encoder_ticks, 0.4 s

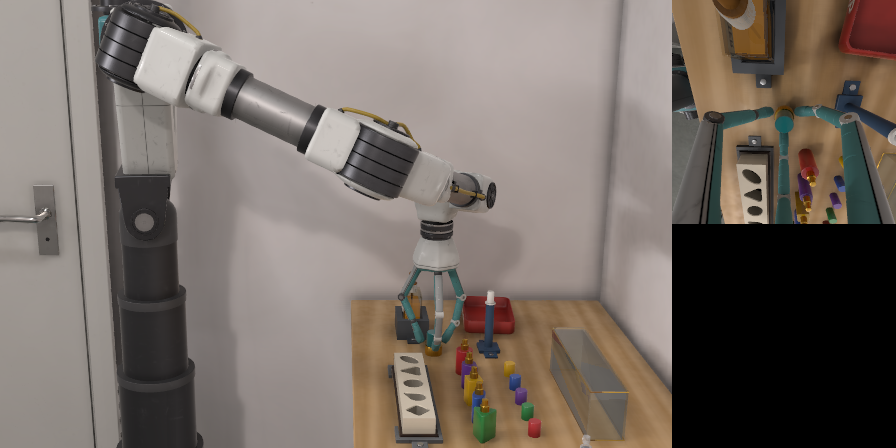R joints 66 23 -93 75 -109 72 -89, 521 -24 28, 0 0 -100, 82 -58 0, 37, tips 0 -25 199, 22 13 199, -22 13 199. Torso joints 497. Base. Camera 154 -1586 684, 11 96 -26, 99 -12 0
2801,2305,988,2897,809,2872,1033,37,0,-25,199,22,13,199,-22,13,199,497,0,0,2048

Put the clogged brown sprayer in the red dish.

2798,2408,1057,3109,730,2846,1384,39,0,-26,199,22,13,199,-22,12,199,498,0,0,2048
